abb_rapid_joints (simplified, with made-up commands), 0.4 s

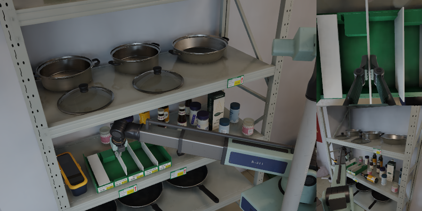R joints -49 95 161 154 -18 -80 50, 654 576 97, 40 -1 -91, -2 -100 0, 3. Torso joints 628. Base. Camera -533 889 1075, 78 -36 -51, -44 -89 -5
MoveAbsJ [-48.5,95.0,161.1,154.3,-18.4,-79.7,50.5], v10, fine, tool0;
g_MoveTo 2.8;
Set_torso [627.5];
Set_base [0.0,0.0,0.0];

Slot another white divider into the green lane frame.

MoveAbsJ [-48.6,94.1,159.9,153.2,-18.4,-78.8,50.3], v30, fine, tool0;
g_MoveTo 0.0;
